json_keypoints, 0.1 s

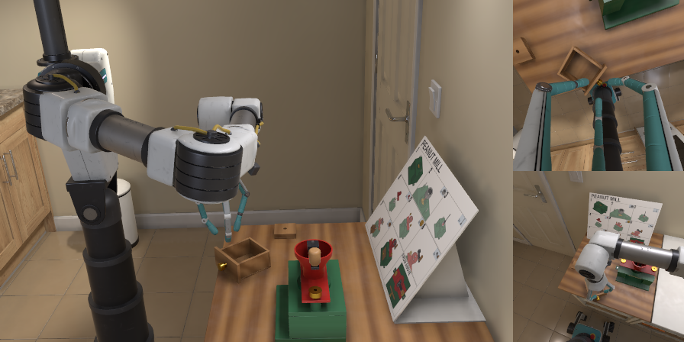R 319 -75 128, 0 0 -100, -76 -65 0, 44, tips 0 -29 200, 24 14 200, -24 14 200. Camera 430 -1231 779, -2 92 -40, 100 0 -6
{"arm": {"points": [319.4, -75.5, 248.2, 343.5, -54.7, 128.2, 295.0, -96.0, 128.2], "thumb": [0.0, -28.6, 199.9], "index": [24.4, 14.0, 199.9], "middle": [-24.1, 14.2, 199.6]}}

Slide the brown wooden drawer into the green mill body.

{"arm": {"points": [309.4, -63.7, 243.3, 335.3, -45.3, 123.3, 283.1, -81.8, 123.3], "thumb": [0.0, -28.7, 199.9], "index": [24.5, 14.2, 199.8], "middle": [-24.1, 14.4, 199.6]}}
